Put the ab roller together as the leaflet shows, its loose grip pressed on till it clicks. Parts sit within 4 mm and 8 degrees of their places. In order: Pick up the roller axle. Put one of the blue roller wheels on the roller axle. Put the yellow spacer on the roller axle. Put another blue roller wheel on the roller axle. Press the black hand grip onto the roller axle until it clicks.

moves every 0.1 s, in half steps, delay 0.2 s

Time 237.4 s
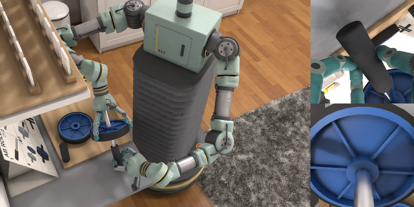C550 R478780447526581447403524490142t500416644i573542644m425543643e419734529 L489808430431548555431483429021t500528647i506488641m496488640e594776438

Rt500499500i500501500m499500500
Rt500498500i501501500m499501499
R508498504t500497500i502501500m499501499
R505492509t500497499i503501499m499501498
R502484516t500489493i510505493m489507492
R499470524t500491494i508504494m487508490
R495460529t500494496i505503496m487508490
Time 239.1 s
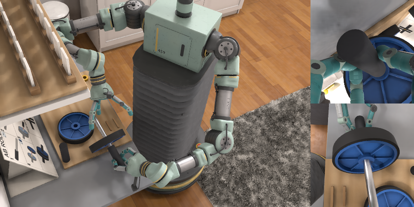C550 R475771452526581447403524490142t500404638i583548638m416548637e416728534 L489808430432548555431483429021t500528647i506488641m496487641e594776438

R511502504
hold
hold
hold
R506492508t500504503i496498504m503498503
R500482516t500511508i489494508m510494508
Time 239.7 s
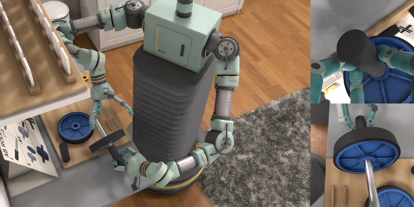C550 R475771453526581447403524490142t500404638i583548638m417548637e416728534 L489808430431548555431483429021t500528647i506488641m496487641e594776438

R492466532t500512507i488493508m510494508
R481460546501500502500t500511505i487492505m511493506 L504500505
R469466563502498503500t500509502i488493502m512493503 L502500506496498498500
R454482577507498505500i490495501m511494501 L500502510493494495500
R443508586508498507500t500504500i489494500m511494500 L497504512490492490500
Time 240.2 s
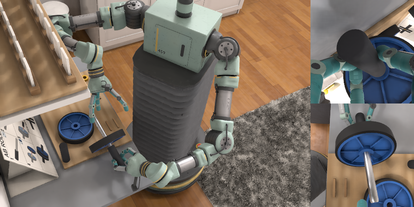C550 R472765459525581447403524490142t500418646i569540646m428541646e414725539 L489808430431548555431483429021t500528647i506488641m496487641e594776438

R434528591508498507500t500504500i489494500m511494500 L497506515487490487500
R430544592509498508500t500507500i489494500m511494500 L496506514484490487500
R427548591509498508500t500511500i489494500m511494500 L497506512484490487500
R429548590510498510500t500511500i489494500m511494500 L499506508488492489500
R427546589509498508500t500510500i489494500m511494500 L501506504492494493500
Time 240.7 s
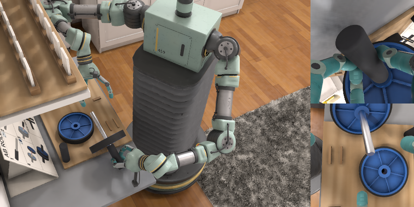C550 R456769478522584451402519490114t500428647i553531646m446531646e412722565 L487809432433559545434481427021t500528647i506488641m496487641e596776438

R427546591507498509500t500509500i489494500m511494500
R426546593507498509500t500509500i490494500m511494500
R432546595507498509500t500510500i490494500m510494500 Li479519481
R441546599509500508500t500510500i496497500m504497500
R460544604509500508500t500510500i496498500m504497500 L502502503
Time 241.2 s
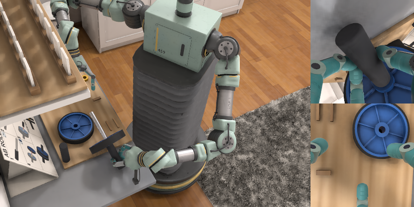C550 R440778497518588455402514489082t500443647i538522646m461523646e417719593 L487810433434563540436481426021t500528647i506488641m496487641e597776438

R479544611509500508500t500512500i498499500m503498500e535482567
R501540617507498509500t500508500i499500500m501500500
R515540621506498508500t500507499i489493497m511494497
R523540625506498508500t500503500i499499500m501499500
R524540627508498507500t500507499i492495498m508495498
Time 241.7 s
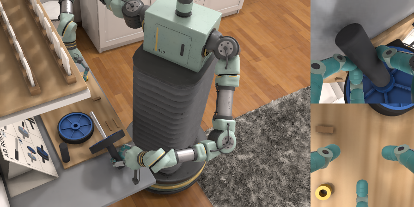C550 R430789524512591461401508489061t500460647i532519647m468519646e429713614 L487810433434563541436481426021t500528647i506488641m496487641e597776438

R524536617508498507500t500502500i505503501m496502501e541476539
R521532603507498505500
R518526577504500505500
R512520554t500499501
R510512528504500502500
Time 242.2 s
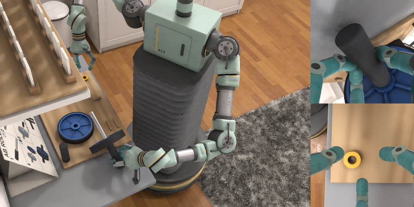C550 R434796549508593465401504487054t500464646i530517646m470517646e445703630 L487810433434563540436481426021t500528647i506488641m496487641e597776438

hold
hold
hold
R507512497506500501500
R508522494512500503500
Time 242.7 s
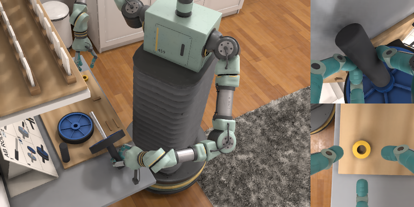C550 R435798554507594466401503488057t500463647i532518646m469518646e449700633 L487810433434563540436481426021t500528647i506488641m496487641e596776438

R509540485524500504500
R507552479533500507500
R507558477537500508500
R506556482539498510500
R507548489532500508500
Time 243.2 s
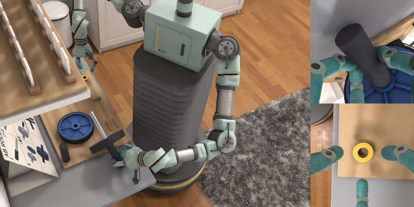C550 R435804553505597478401503488057t500463647i532518646m469518646e440704626 L487810433434563540436481426021t500528647i506488641m496487641e596776438

R507540497523500507500
R507528499514500504500
R508522504
hold
R505508503
